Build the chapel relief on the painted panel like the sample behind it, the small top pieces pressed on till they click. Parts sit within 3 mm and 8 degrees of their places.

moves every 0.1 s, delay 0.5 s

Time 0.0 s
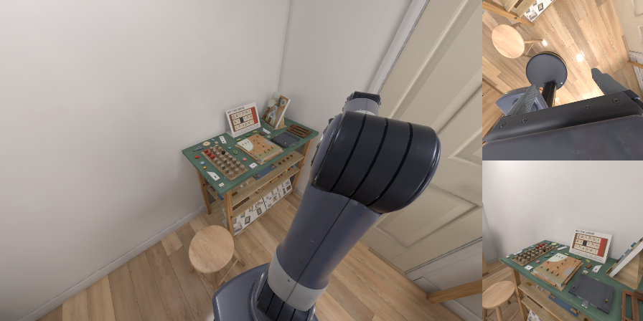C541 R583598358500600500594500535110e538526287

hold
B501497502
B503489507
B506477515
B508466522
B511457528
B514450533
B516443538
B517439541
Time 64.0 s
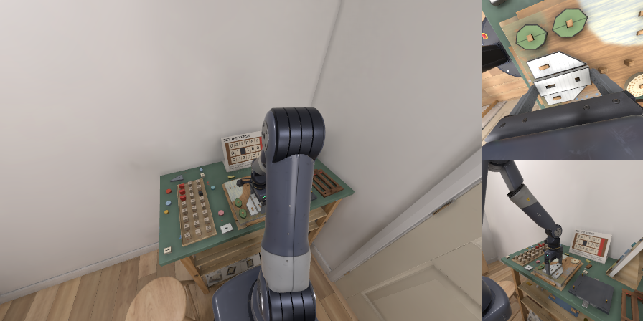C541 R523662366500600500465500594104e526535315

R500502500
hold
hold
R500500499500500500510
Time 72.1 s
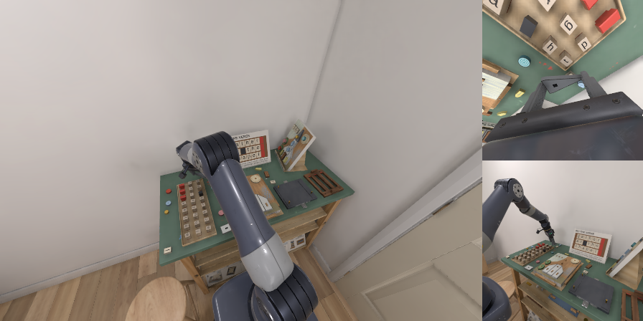C541 R450657407506595531402500519071e489557329

R538499494500517499500
R538499494500518500500
R538499494500518500500
R538499494500518500500
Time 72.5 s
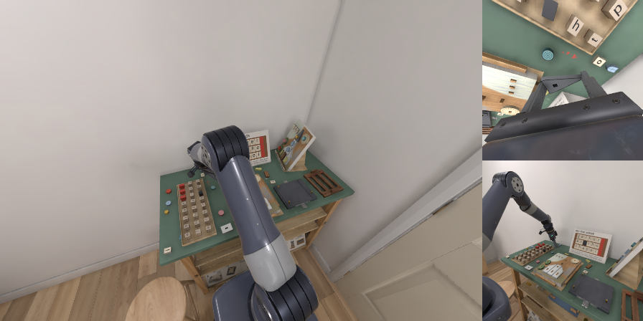C541 R466656405514595528411500545071e495553329

R537499494500518500500
R536500494500518500500
R532500494500517499500
R528501495500517499500
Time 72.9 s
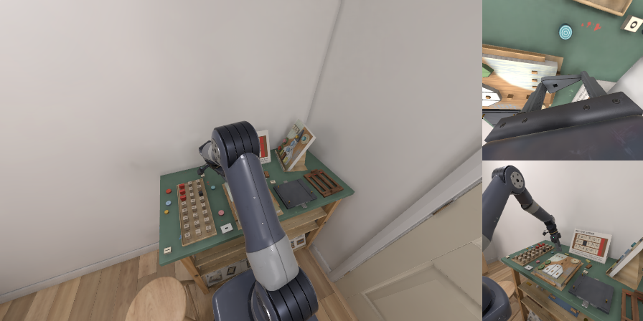C541 R482657403521595523426500568071e501550329

R525504495500513500500
R523507496500508500500
R514505498
R505501499
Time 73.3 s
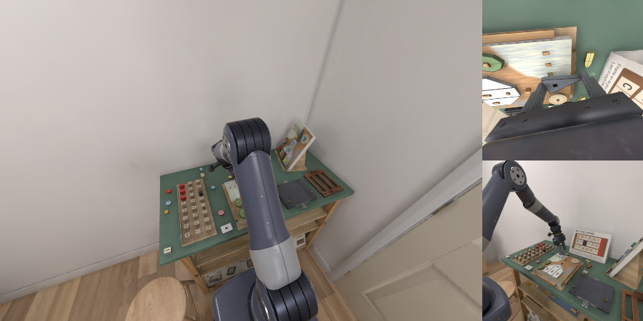C541 R498657400526595516447500585071e507547329

hold
hold
hold
hold
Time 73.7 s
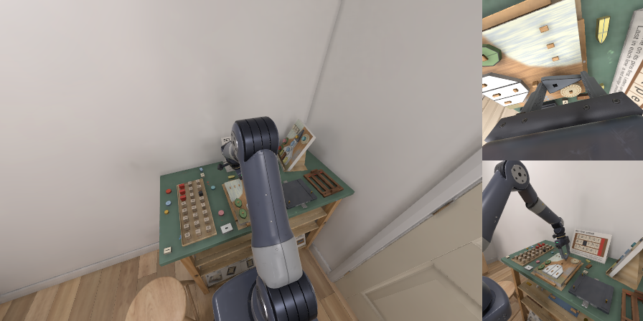C541 R510659398529595511465500594071e511547330

R499499500
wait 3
R500502499
R500504498
R500505499
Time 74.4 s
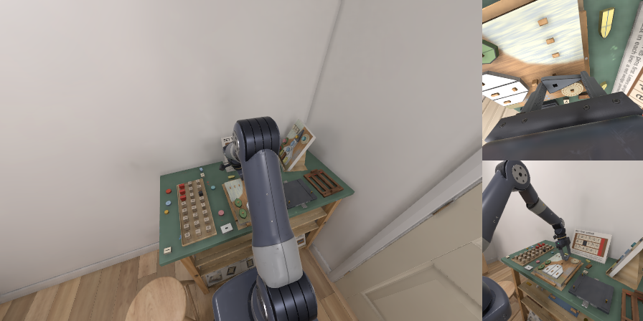C541 R510659399529595511465500594071e512548331

R501504499
R501502499
hold
hold
R500503500
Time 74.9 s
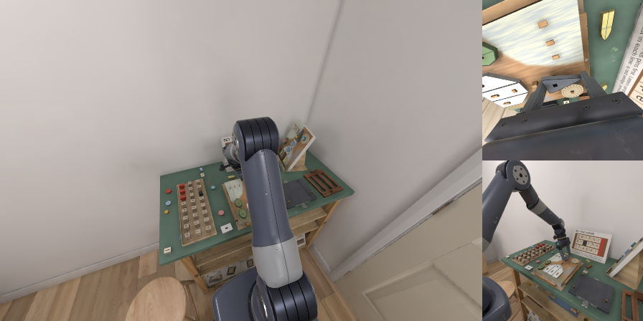C541 R510660398529595511466500594071e511548331

R500506500
R500506499
R501504499
R501502499
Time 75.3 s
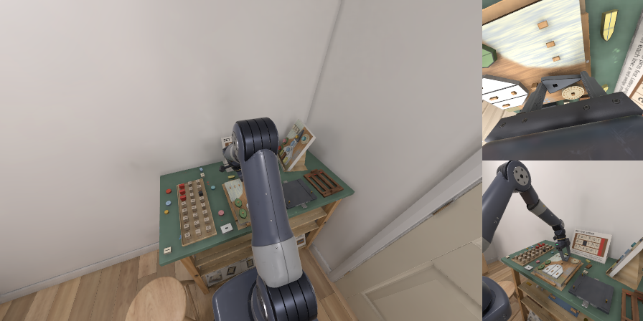C541 R510661398529595511465500594071e511549331

hold
hold
R500500499500500500510
R500500499500500500507
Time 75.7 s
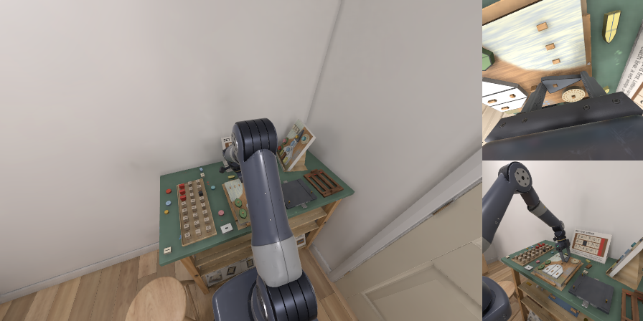C541 R510663398529595511465500594071e511550333

hold
R501499500
R501494500
R501486499
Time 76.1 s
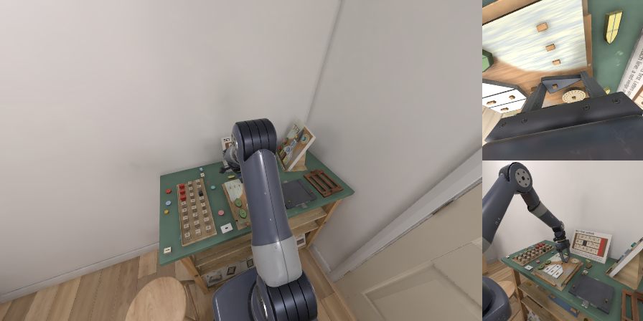C541 R510664398529595511465500594071e511550333

R496481494499497501500
R487483486498493501500
R479489478496489501500
R473495471495486501500
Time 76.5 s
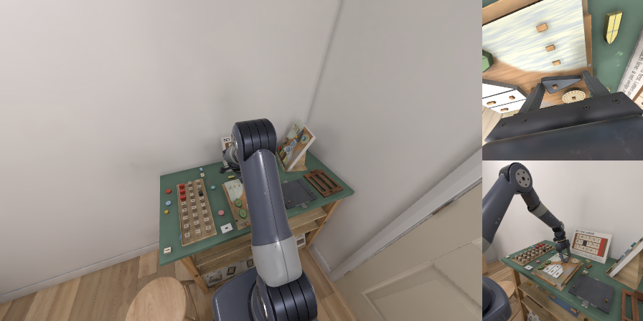C541 R510664398529595510465500594078e511550333

R470499467494484502500
R468500466494483502500
R468500467494483502500
R468500466495483502500
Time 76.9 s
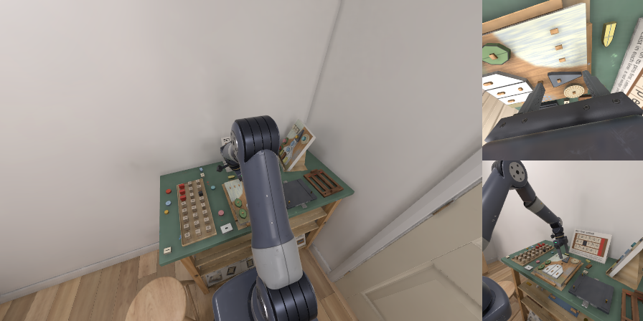C541 R506657394528595511459502591078e511546328

R469500467495484503500
R469500467495484503500
R469500467495483502500
R469500467495483502500
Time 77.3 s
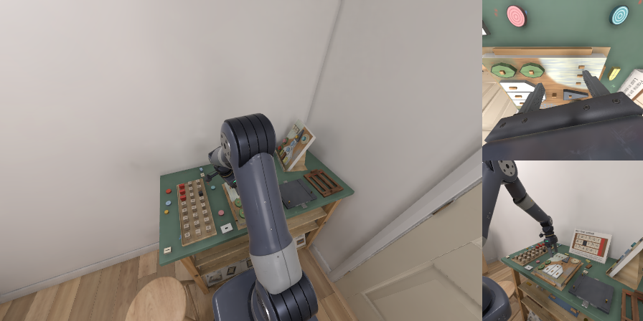C541 R493657380523597509437508578078e506542321

R469500467496483503500
R468500466496483503500
R469499468496483503500
R469499468496483503500
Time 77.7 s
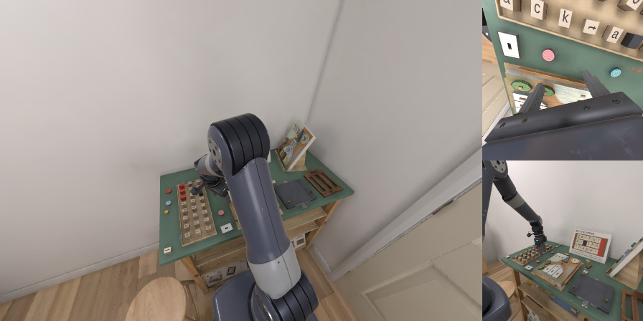C541 R479657366518598507420511559078e502539314

R469500467496483503500
R469500466496483503500
R469500467497483504500
R469499468497483504500
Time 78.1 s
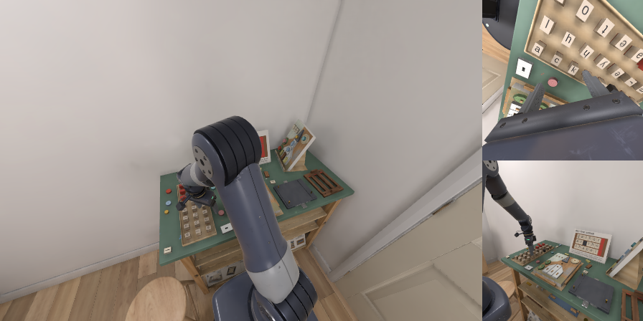C541 R464657352514599505407511535078e497537307

R470500468497483503500
R471501469498483503500
R473503471498483504500
R477506476498485504500
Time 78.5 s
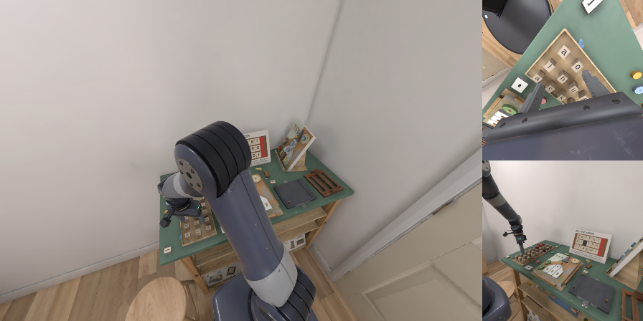C541 R450657337508600503401508509078e493537301

R482513482499489503500
R487521487
R494519492
R499509497
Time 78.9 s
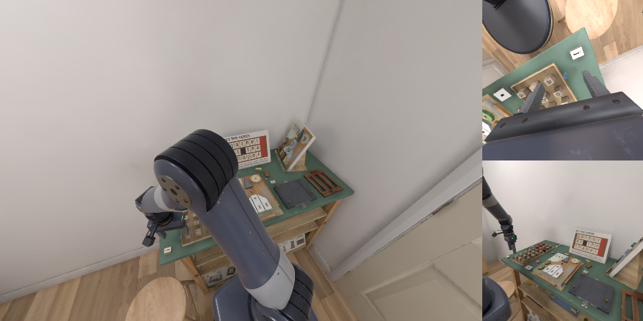C541 R437657323503600501402504482078e488537295

hold
hold
hold
hold
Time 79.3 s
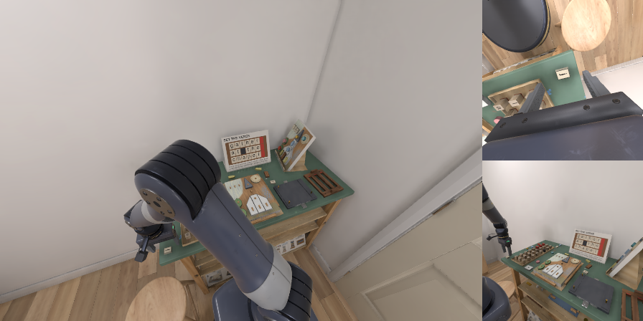C540 R429664316500600501405501469078e481541294

hold
R501499501
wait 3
R502505498500501500460
R503511497500502500500
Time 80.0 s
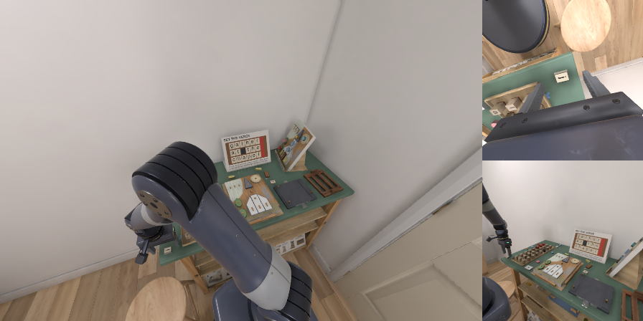C540 R429666315500600500405500470078e479542294

R502512497500502500500
R501509499
R501505500
hold
R501500500
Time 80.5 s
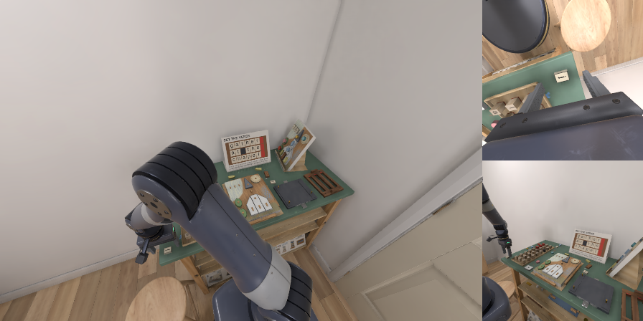C540 R429667315500600500405500470075e479542294

hold
R501499500500500500462
hold
hold
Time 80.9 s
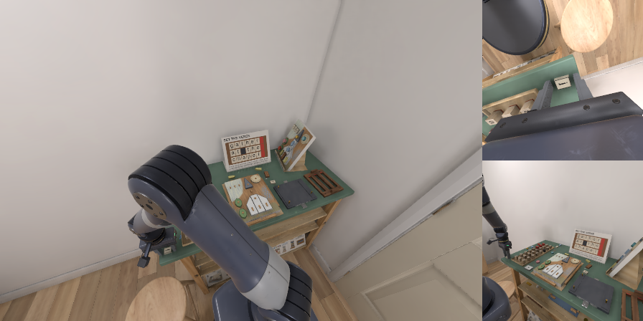C541 R430671315500600500404500472039e477544295

hold
R501498500
R501490500
R502481501
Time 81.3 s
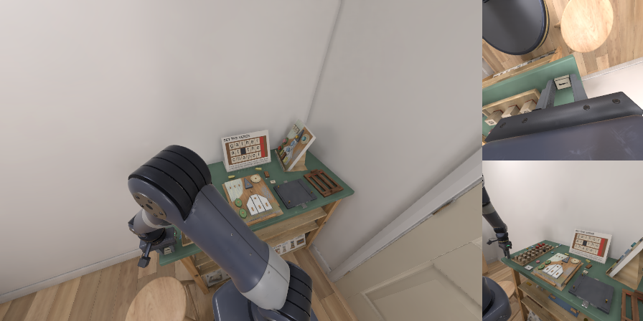C541 R430671315500600500404500472028e476544295

R507473507500501500500
R512470515499504500500
R516477520499510500500
R518488522500515500500
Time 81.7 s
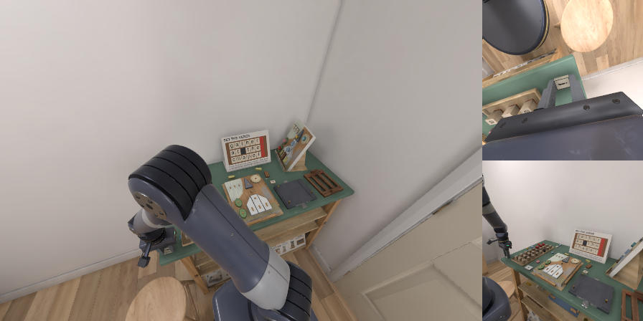C541 R430670315500600500404500472027e477544295

R521495525501518500500
R523497529501519500500
R526499531500519500500
R527500532500518500500
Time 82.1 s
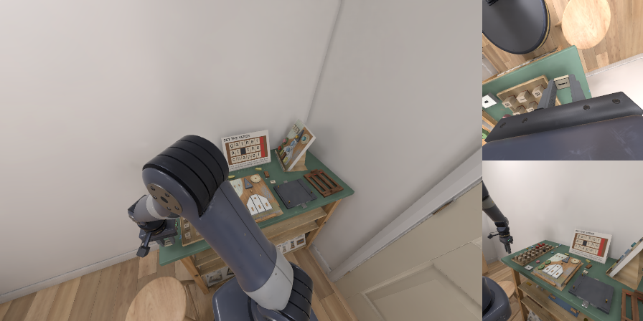C540 R433659319500600500403500476027e484539294

R527499533500518499500
R526499533500519499500
R526500533501519500500
R526500532501518500500
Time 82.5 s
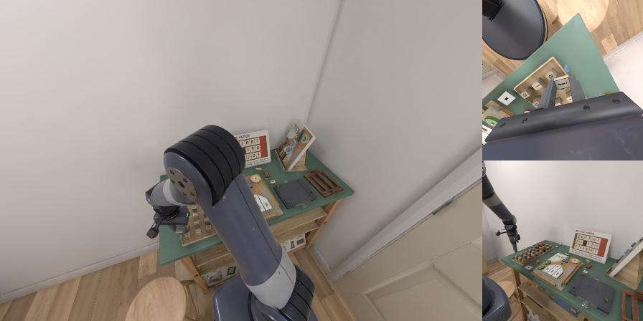C541 R442657331500600500400500504027e490537297

R526499533500518500500
R526499533500518500500
R526499532500519499500
R526500532501519499500
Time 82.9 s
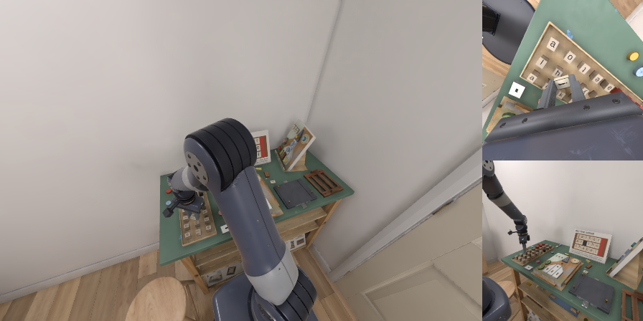C541 R453657346500600499405500532027e495537304

R526500532501518500500
R526499533500518500500
R526499532500518500500
R525500531501519500500
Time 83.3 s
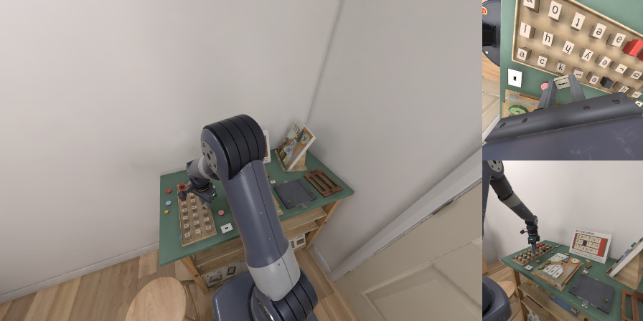C541 R465657360500600499418500557027e500538311

R524500529501519499500
R521501526500517499500
R518505522500513500500
R515508518500508500500
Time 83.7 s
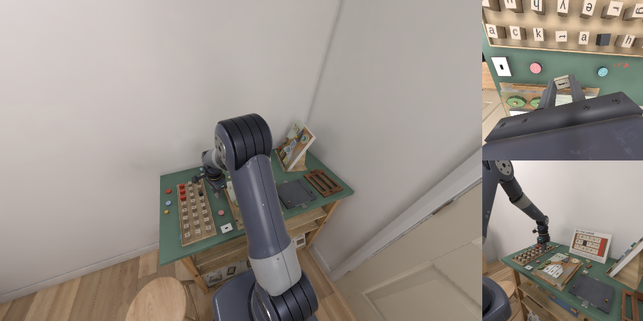C541 R476657375500600499437501578027e504541318

R509505510501504500500
hold
R501499499
hold
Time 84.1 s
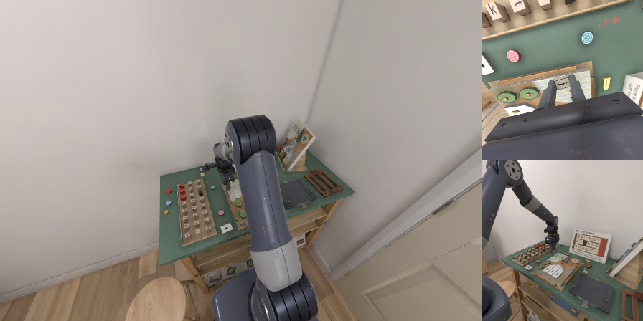C541 R485658387500600499460501592027e508544325

hold
hold
hold
R500500499
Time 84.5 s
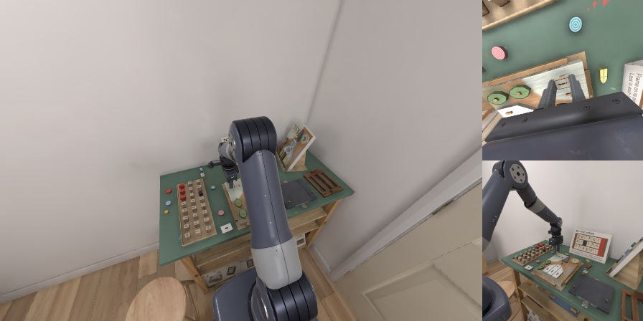C541 R488660391500600500465500594027e510547329

hold
R500499499
hold
hold
R501505499
R501510499
R500510499
R500506499
R501503499
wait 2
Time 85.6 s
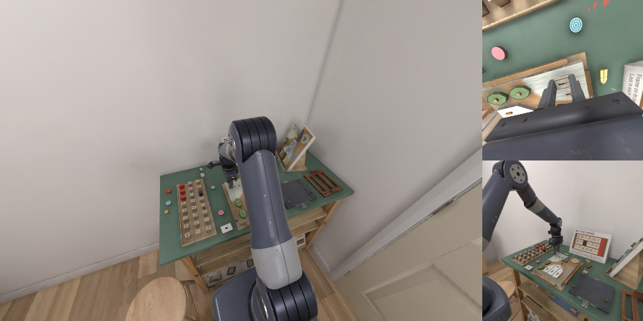C541 R488661391500600500465500594027e509547329

hold
R500501499
R500504499
R501506500
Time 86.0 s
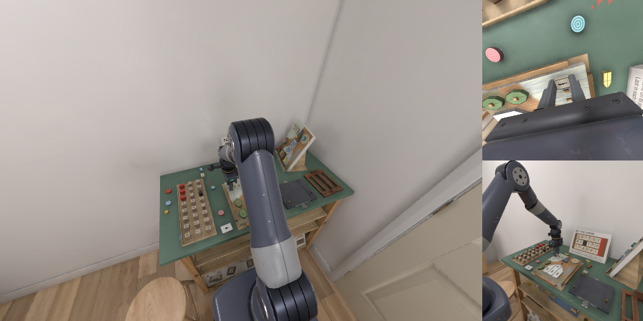C541 R488664391500600500465500594027e509548331

R501508500
hold
hold
R501502499
R501497499
